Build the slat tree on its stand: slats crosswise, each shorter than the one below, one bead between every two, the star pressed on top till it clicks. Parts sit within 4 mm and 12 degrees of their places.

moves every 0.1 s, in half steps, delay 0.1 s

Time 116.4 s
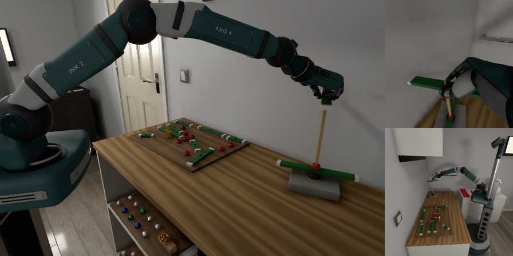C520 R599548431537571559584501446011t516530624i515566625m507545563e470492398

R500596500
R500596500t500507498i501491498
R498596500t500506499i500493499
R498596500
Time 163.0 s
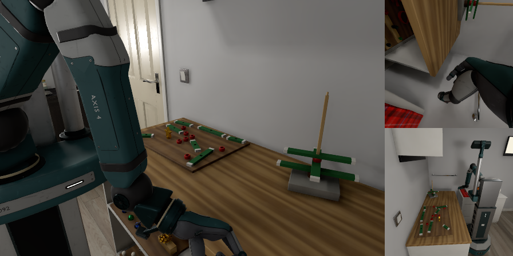C520 R508600320534560427591500542024t515520624i515574626m506544574e449479350

R428518394498528500500
R426518394500530500500
R426518394500530500500
R428520398498528500500
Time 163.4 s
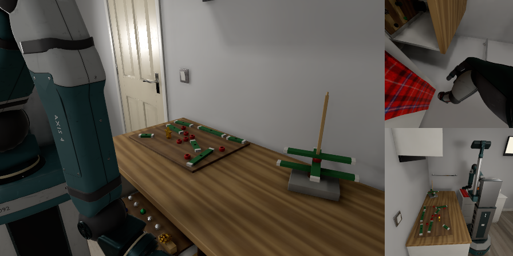C520 R492603298518560422598500522024t515520624i515574626m506544574e446481337

R432518404498526500500
R445514421498522500500
R461508444498516500500
R478504469
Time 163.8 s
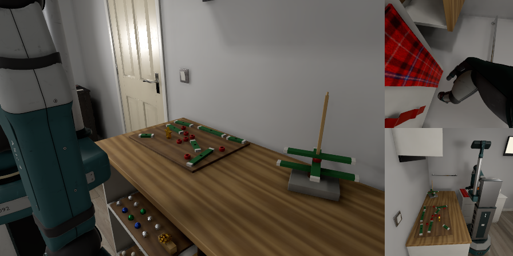C520 R481606283506559419600499507024t515520624i515574626m506544574e441485328

hold
hold
hold
B499500501
B493500506
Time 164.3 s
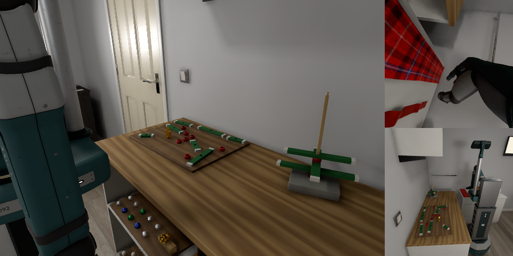C520 R480607281505558419600500506024t515520624i515574626m506544574e441485327

B485500513
R498498502500500500500 B482500516
B488500510
B497500506
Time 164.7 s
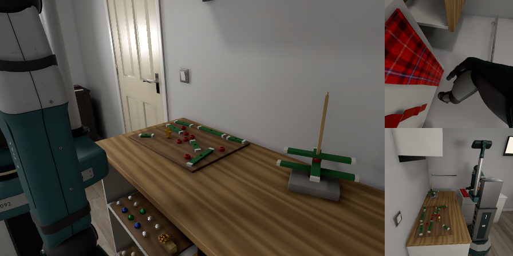C520 R479606289507558419600500509024t515520624i515574626m506544574e439485334

B501500508
B501500516
B500500524
R500498502 B500500531
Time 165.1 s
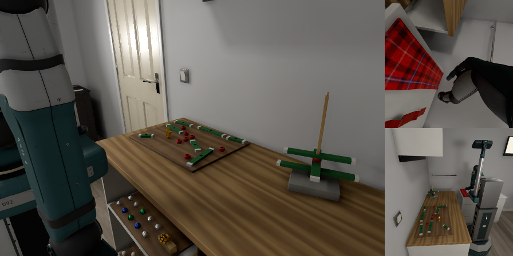C520 R483607292510559420599500512024t515520624i515574626m506544574e442485336

B500500537
R500500502 B500500543
R500500502 B500500550
B500500556
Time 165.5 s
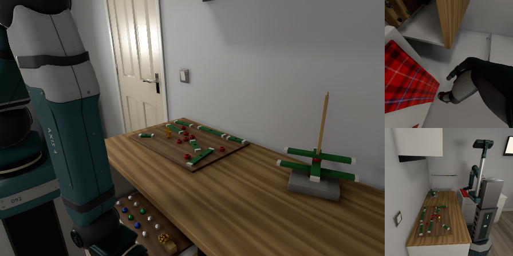C520 R493607305519559421597500524024t515520624i515574626m506544574e448485344

B500500561
R500500502 B500500565
B500500570
B500500574
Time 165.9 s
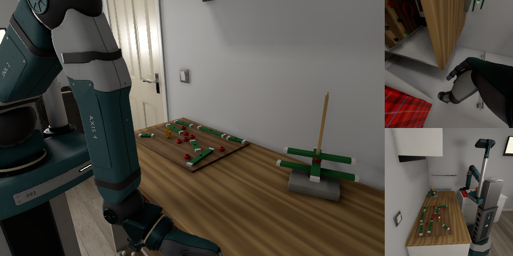C520 R507607327534559426591500542024t515520624i515574626m506544574e455485358

B500500577
B500500580
B500500583
B500500585
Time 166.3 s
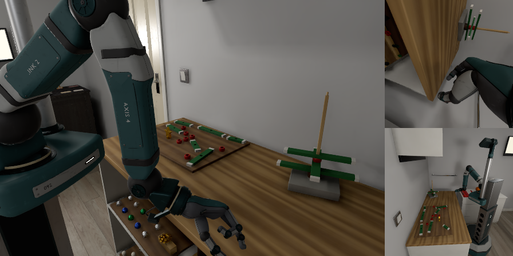C520 R518607358550559436579500562024t515520624i515574626m506544574e460485376

B500500585
B500500586
B500500586
B500500586
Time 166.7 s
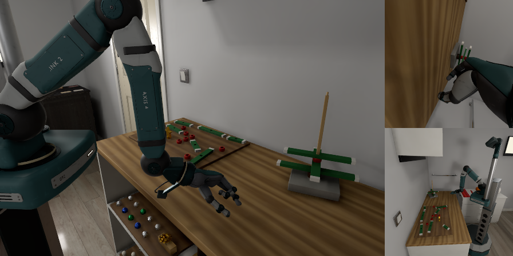C520 R521607394564559451561500579024t515520624i515574626m506544574e461485397

B500500584
B500500583
B500500580
B500500577
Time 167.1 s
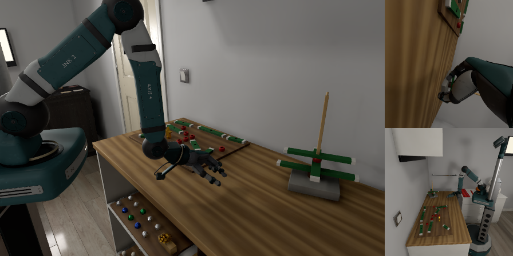C520 R515607429575559468539500592024t515520624i515574626m506544574e456485416

B500500573
B500500569
B500500564
B500500559
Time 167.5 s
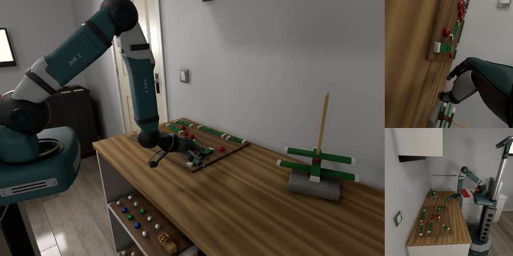C520 R504607456580559485519500598024t515520624i515574626m506544574e449485431

B500500554
R500500500 B500500548
B500500542
B500500535
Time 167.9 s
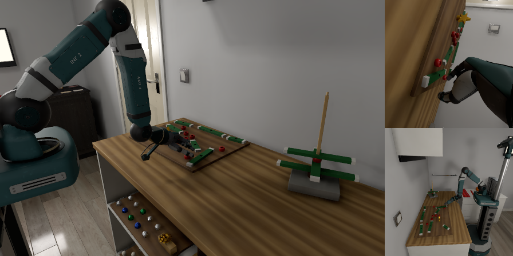C520 R492607475581559497503500600024t515520624i515574626m506544574e442485441

B500500529
B500500522
R502500498 B500500515
B500500507
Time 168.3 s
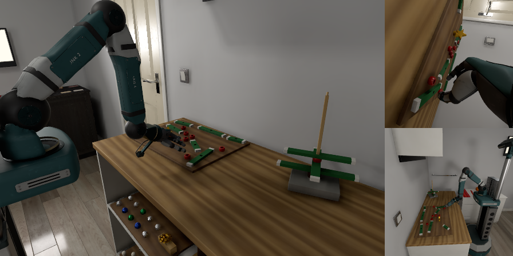C520 R485607483581559504495500600024t515520624i515574626m506544574e438485445

hold
hold
R508512500500502500500
R518524501
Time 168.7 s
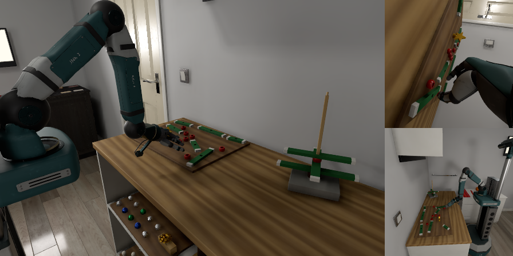C520 R484607484581559504495500600024t515520624i515574626m506544574e439486446

R522534501500504500500
R520540501
R512538501500502500500
R506530500
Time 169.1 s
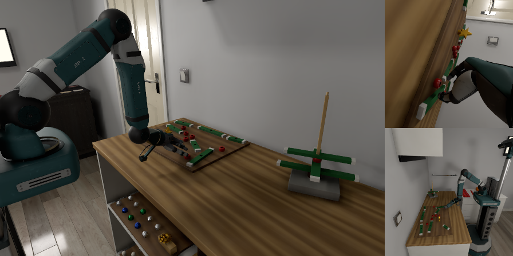C520 R489615484581559502497500600024t515520624i515574626m506544574e444493448

R502516500
R500506500t500506500i500493500
R498502500t500512500i500487500
R498502500
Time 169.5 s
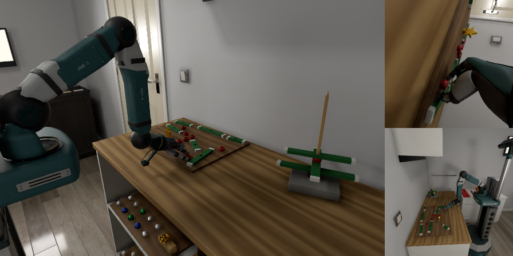C520 R489618484581558502497500600019t515522624i515571626m506544574e445496449

Rt500504500
Ri500495498
Rt501508498i501489497m500500498
Rt502515496i503485495m500500497
